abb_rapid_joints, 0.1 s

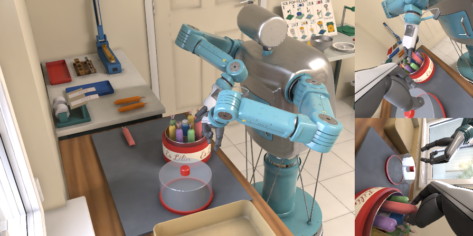R joints 132 -5 -95 109 63 -94 59, 471 72 193, 44 -44 -78, 73 68 3, 10, tips 15 29 125, 15 64 126, 6 44 68. L joints 116 60 -80 92 125 -85 -51, 513 265 210, 0 0 -100, -5 100 0, 16, tips 15 -25 125, 15 -69 125, 7 -43 74. Torso joints 164. Base. Camera 1002 1188 928, -32 -80 -51, -92 40 -4
T_ROB_R: MoveAbsJ [131.8,-4.9,-94.6,108.9,63.2,-93.5,58.9], vmax, fine, tool0;
T_ROB_R: g_MoveTo 10.0;
T_ROB_R: Set_thumb [15.0,28.8,124.7];
T_ROB_R: Set_index [15.2,63.8,125.6];
T_ROB_R: Set_middle [6.5,43.7,68.3];
T_ROB_L: MoveAbsJ [115.7,60.4,-80.5,91.8,125.3,-85.1,-50.9], vmax, fine, tool0;
T_ROB_L: g_MoveTo 16.0;
T_ROB_L: Set_thumb [14.6,-25.0,124.6];
T_ROB_L: Set_index [15.0,-68.8,125.3];
T_ROB_L: Set_middle [6.5,-43.2,74.3];
Set_torso [163.7];
Set_base [0.0,0.0,0.0];

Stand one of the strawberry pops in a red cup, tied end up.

T_ROB_R: MoveAbsJ [125.4,-6.3,-94.6,109.6,57.5,-97.1,59.8], vmax, fine, tool0;
T_ROB_R: g_MoveTo 0.0;
T_ROB_R: Set_thumb [16.0,35.5,122.8];
T_ROB_R: Set_index [15.9,57.9,124.0];
T_ROB_R: Set_middle [6.4,43.7,68.1];
T_ROB_L: MoveAbsJ [116.0,60.4,-80.3,91.7,125.4,-85.3,-50.7], vmax, fine, tool0;
T_ROB_L: g_MoveTo 16.1;
T_ROB_L: Set_thumb [14.7,-24.7,124.6];
T_ROB_L: Set_index [14.9,-68.4,125.3];
T_ROB_L: Set_middle [6.5,-43.3,74.5];
Set_torso [161.6];
